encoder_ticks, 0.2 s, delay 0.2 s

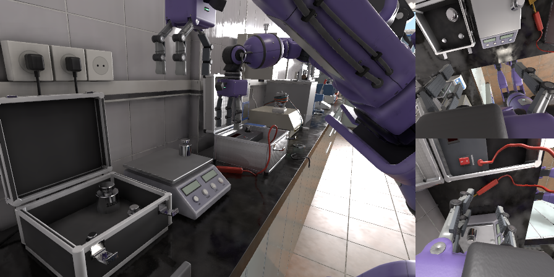R joints 147 72 -105 106 -67 80 -10, 569 -130 206, 0 0 -100, -93 36 0, 60. L joints 157 85 -91 102 -59 106 -127, 514 215 383, 0 0 -100, 0 -100 0, 128. Torso joints 343. Camera 179 680 390, 50 -83 -27, -85 -52 4
3725,2867,852,3257,1290,2956,1929,60,3833,3012,1011,3207,1382,3257,598,128,343

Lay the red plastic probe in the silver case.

3703,2854,803,3276,1263,2886,2127,51,3832,3012,1011,3208,1381,3256,598,128,344
